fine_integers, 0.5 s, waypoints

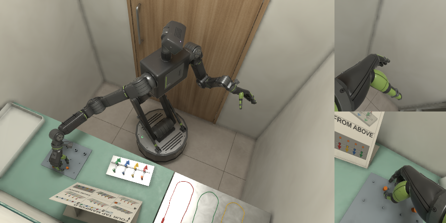R 19 -831 52, 21 9 -97, 40 -92 0, 18, tips 15 24 125, 15 71 125, 6 44 74, -10 40 66, -21 40 60. L 521 278 184, 82 -30 -49, -29 -95 9, 96, tips 15 12 123, 21 -106 124, 4 -106 125, -13 -107 122, -28 -104 102. Base. Camera 757 -723 1542, -35 36 -86, 68 73 3
1867,-83105,5174,-30083,-6248,-3462,1821,1499,2391,12463,1469,7067,12544,624,4357,7382,-984,3987,6578,-2120,3952,5954,52056,27777,18432,25170,-3064,14403,9600,1501,1198,12309,2111,-10567,12423,399,-10621,12530,-1255,-10690,12154,-2815,-10438,10222,0,0,0

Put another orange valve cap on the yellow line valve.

1339,-83725,4562,-30143,-6215,-3372,1906,1489,2403,12463,1447,7020,12534,611,4380,7307,-986,3976,6548,-2189,3933,5891,52076,27803,18397,25195,-3068,14386,9600,1500,1195,12310,2112,-10563,12425,399,-10616,12531,-1257,-10692,12153,-2816,-10435,10223,-27,-4,0
